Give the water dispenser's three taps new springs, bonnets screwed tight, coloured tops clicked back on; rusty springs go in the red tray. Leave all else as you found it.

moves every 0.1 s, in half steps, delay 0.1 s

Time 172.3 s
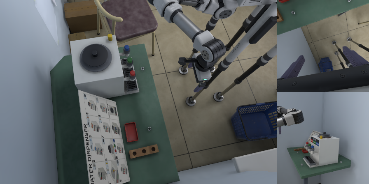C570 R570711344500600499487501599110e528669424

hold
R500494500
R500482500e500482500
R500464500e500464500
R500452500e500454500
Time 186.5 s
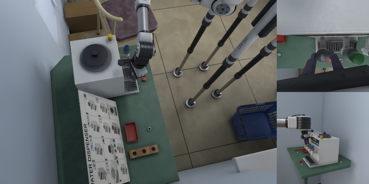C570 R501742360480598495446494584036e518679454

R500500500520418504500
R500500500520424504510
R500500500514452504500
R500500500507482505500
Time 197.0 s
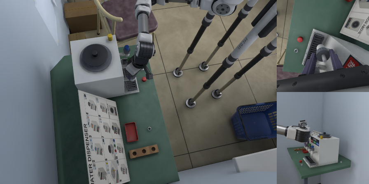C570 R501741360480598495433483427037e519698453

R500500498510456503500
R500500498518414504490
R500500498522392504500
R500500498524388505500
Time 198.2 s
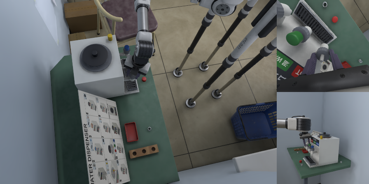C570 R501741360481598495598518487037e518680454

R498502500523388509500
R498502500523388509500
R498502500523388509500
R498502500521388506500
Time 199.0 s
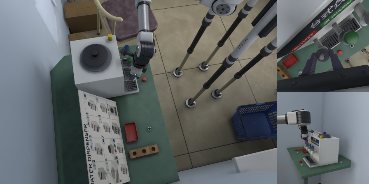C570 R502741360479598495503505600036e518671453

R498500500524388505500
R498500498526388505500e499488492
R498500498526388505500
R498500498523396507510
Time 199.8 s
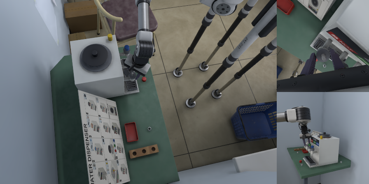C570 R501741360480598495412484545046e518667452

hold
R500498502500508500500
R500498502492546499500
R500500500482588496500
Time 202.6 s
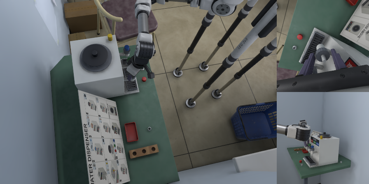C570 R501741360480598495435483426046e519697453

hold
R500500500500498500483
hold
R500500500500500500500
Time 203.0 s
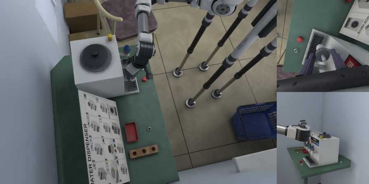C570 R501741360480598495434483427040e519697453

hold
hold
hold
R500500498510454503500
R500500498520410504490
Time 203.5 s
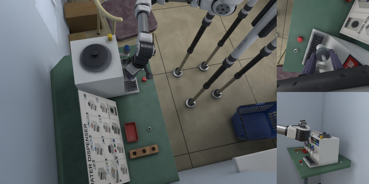C570 R501741360480598495435483425037e519695453

R500500498522390504500
R500500498522388503500
R500500500522388504500
R500498500524388505500e498472502
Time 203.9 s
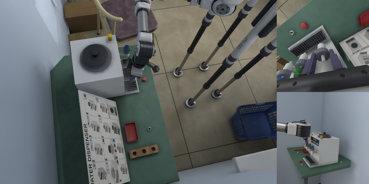C570 R501741360480598495499495400036e518690454

R500498500525388507500
R500498498525388507500
R500498498525388507500
R500500500525388507500
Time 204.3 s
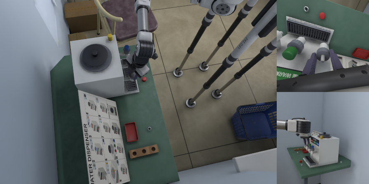C570 R501741360480598494572511431036e518684454

R500500500525388507500
R500500500525388507500e499476494
R500502500523388509500
R500502500523388509500
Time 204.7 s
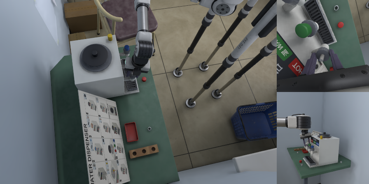C570 R501740360481598496598519508037e518678453

R500502500523388507500
R498502500523388507500
R498502500522388504500
R498502500522388504500e502488502
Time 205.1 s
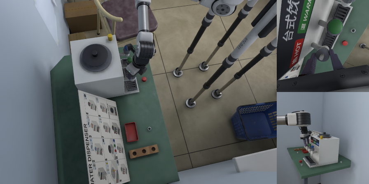C570 R501740360479598496551514585037e518672453

R498502500524388505500
R498502500524390505500
R498500500524390505500
R498500500526388505500
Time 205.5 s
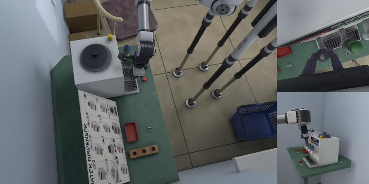C570 R501740360480598495482501598036e518670453

R498498498525388507500
R500500498523396507510
R500500498515434506500
R500502498508474503500
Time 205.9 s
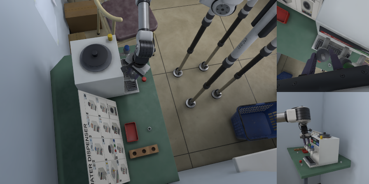C570 R501740360480598494418487556036e519666453

hold
R498500500
hold
R500500502500508500500e498506500
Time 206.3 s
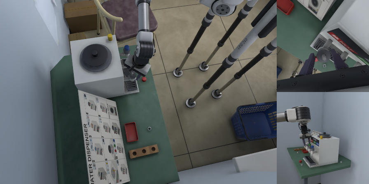C570 R501740360480598495412484545046e519666452

R500500500492546499500e498510502
R500500500482586498500
R500500500478606497500
R500500500476612495500
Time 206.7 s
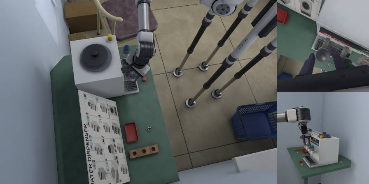C570 R501740360479598496431489571046e518667452

R500500500476612495500
R500500500476612495500e498522502
R500500500476612495500
R500500500476612495500
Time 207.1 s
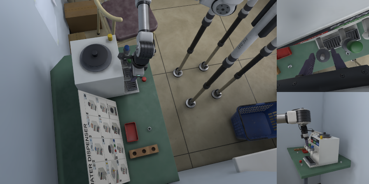C570 R501740360480598496515508599046e518672453

R500500502478610496500
R500500500478610496500
R500500500476612495500
R500500500476612497500e500528504
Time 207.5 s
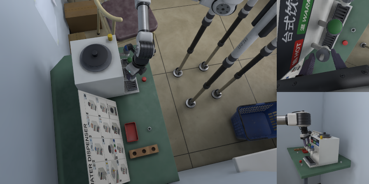C570 R501740360480598496582519555046e518675453

R500500500478612497500
R500502500478610496500
R500500498476610495500
R500500500476612495500
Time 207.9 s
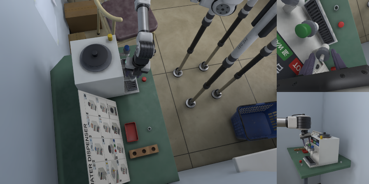C570 R501740360480598496595518475046e518680453

R500500500476612495500
R500500500478612496500
R500500500478612496500e500532496
R500500500478612497500
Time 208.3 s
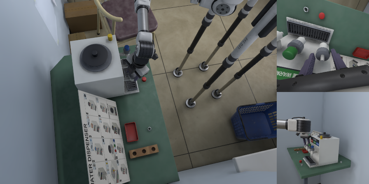C570 R501740360480598496555507417046e518684454

R500500500476610497500
R500500500476610495500
R500500500476612495500e504536496
R500500500480604496500
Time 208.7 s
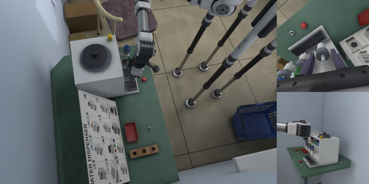C570 R501740360480598495467488406046e519693453

R500502500488566497500
R500502500496526500500
hold
R500500500500498500480
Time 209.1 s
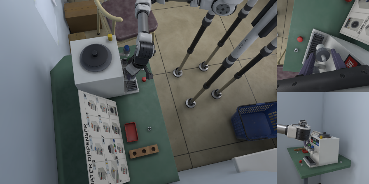C570 R501740360480598496433483428046e519695453

hold
hold
hold
hold
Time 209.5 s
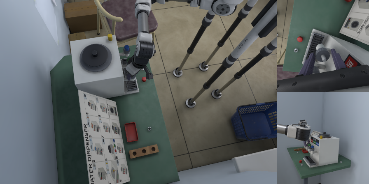C570 R501740360480598496434483427041e519695453

hold
R498498498500494502500
R498498498508456503500
R498498498518414504500
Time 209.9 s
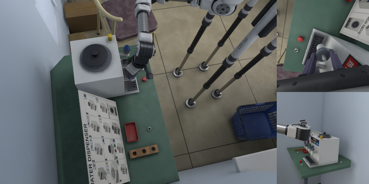C570 R501740360480598496437484424037e519694453

R498500498522394504500
R498500498522390504500
R498500498522388504500
R500500500524388505500e498474500
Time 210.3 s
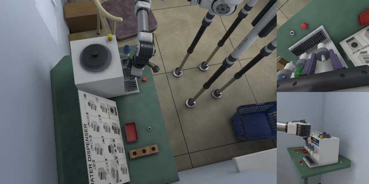C570 R501740360480598495497495400036e518689454

R500498500523390507500
R500498498523390507500
R500498500525390507500
R500500500525388507500
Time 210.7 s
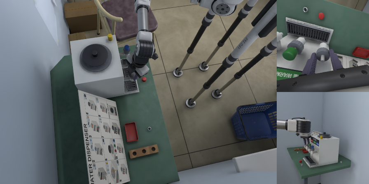C570 R501740360481598494570510429036e518683454

R498500500525388507500
R498502500523390507500e499478492
R498502500523390509500
R498502498521390508500
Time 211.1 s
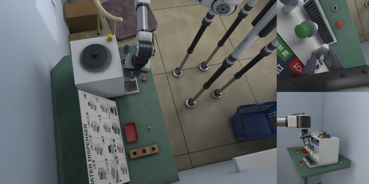C570 R502740360481598496598519504036e518677453

R498502498521390506500
R498502500522390504500
R498502500522390504500e500490496
R498502500522390504500
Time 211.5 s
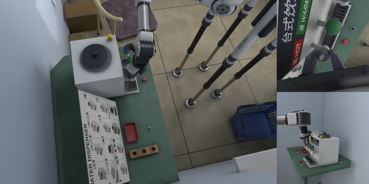C570 R501740360480598496555515582036e518672453

R498502500524390505500
R498502500522398504500
R498498500514436504500
R498494500506476501500
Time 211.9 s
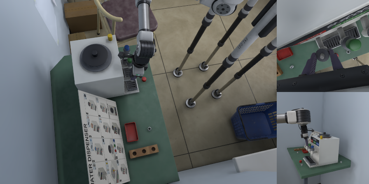C570 R502739360480598496490503599036e518669453

hold
R498494500
R498496500
hold
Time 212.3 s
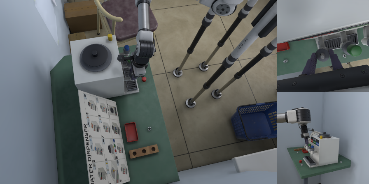C570 R502739360480598496479500598036e518668452

R498496500
R498480500
R498462500
R502450500
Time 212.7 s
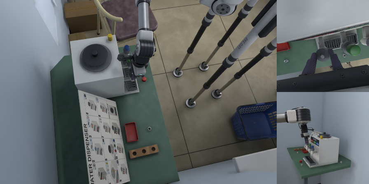C570 R501736360480598496480500598036e519666453

R506448499
R525464495
R545484491
R566498487
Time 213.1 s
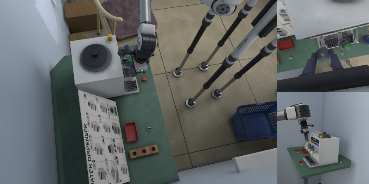C570 R505727359480598496480500598036e519662452

R574510484
R560538487e492516481
R539566490500500500500e488538483
R523590495e488550484
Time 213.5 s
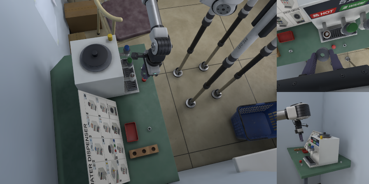C570 R518732356480598496480500598036e518665448

R512602497
R510606497
R510604497
R510600499
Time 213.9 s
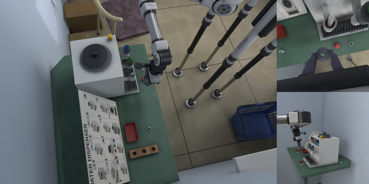C570 R521754356480598496480500598036e516676444

R508590499
R506576499
R504562498
R502552498e501534494
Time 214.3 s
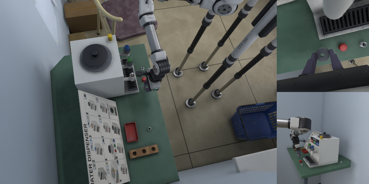C570 R522772356480598496480500598036e515685441

R502544500e502534500
R500528500e502524502
R500512502500500500510e500504498
R500506500
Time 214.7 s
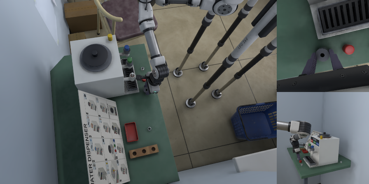C570 R523779355480598496480500598036e516689441

hold
hold
hold
hold
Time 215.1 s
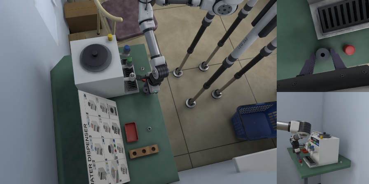C570 R523780355480598496480500598046e516690440

hold
hold
hold
R500480500
R500458500
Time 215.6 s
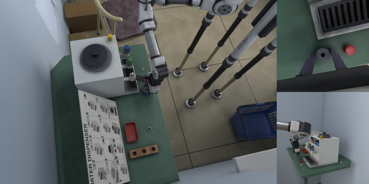C570 R523779355480598496480500598046e516689441

R498434502
R492416503500500500478
R485404504
R481400504e505450523
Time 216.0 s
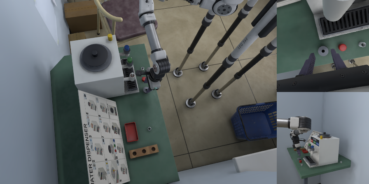C570 R522764356479598496480500598046e516681443

R477400505
R473402505
R467402506
R463406508
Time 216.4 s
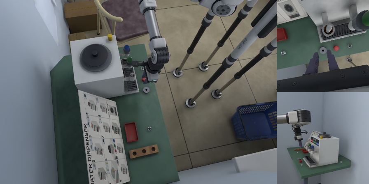C570 R516741357479598496480500598024e518667449

R450424510
R440444513
R444470512
R457490509
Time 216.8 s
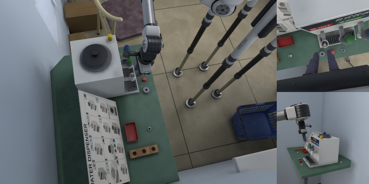C570 R505728359480598496480500598024e520662453

R475498505
hold
hold
hold
R500514500
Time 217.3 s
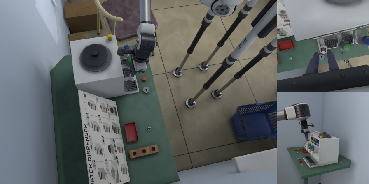C570 R501727360480598496480500598024e520662453

R500526500
R500534498
R502534498
R502532500
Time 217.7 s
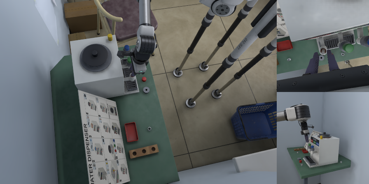C570 R501733360480598496480500598024e519665453

R502530500
R500520500
R500510500
R500504500
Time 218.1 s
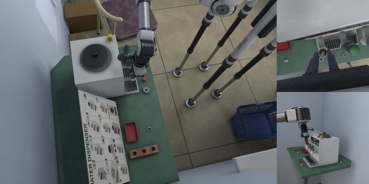C570 R502738360479598496480500598024e519667452

hold
hold
R500500500500500500483
hold
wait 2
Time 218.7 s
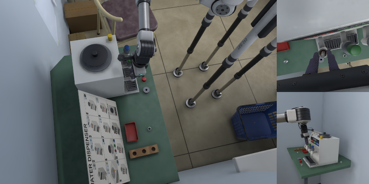C570 R502739360479598496480500598024e519667452

hold
hold
hold
R500498500500500500497
R500498500500500500497
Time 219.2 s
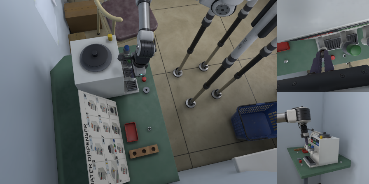C570 R502738360479598496480500598008e519667452

R500500500500500500497
hold
R500498500
R500482500
R500464500
R500452500
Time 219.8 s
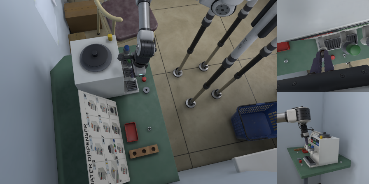C570 R502736360480598496480500598008e519665453

R500448498
R502458486
R506474468
R511500443
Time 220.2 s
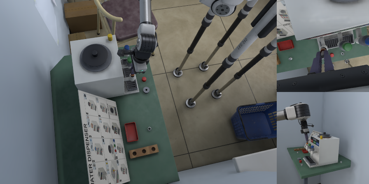C570 R502727359479598496480500598008e520661452

R513522421
R517536407e481530405
R519538402e487530404
R520540400e495526401
